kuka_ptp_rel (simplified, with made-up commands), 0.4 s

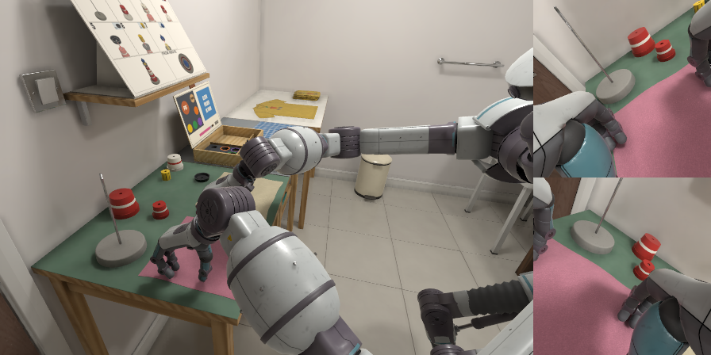R joints 110 18 -72 85 40 -84 62, 889 68 824, 0 0 -100, 100 -1 0, 56, tips 21 20 153, 30 96 154, 6 96 154. L joints 93 43 -46 94 45 -79 34, 890 266 829, 0 0 -100, -100 3 0, 56, tips 21 -19 153, 30 -96 155, 6 -96 154. Torso joints 285. Base. Camera 611 691 1359, 19 -85 -49, -97 -24 3

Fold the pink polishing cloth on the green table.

R: PTP_REL {A1 -0.45, A2 0.01, A3 -0.11, A4 -0.02, A5 -0.38, A6 0.30, A7 0.11}
R: GRIP(56.0)
L: PTP_REL {A1 -0.35, A2 -0.03, A3 -0.06, A4 -0.09, A5 -0.22, A6 0.38, A7 0.03}
L: GRIP(56.8)
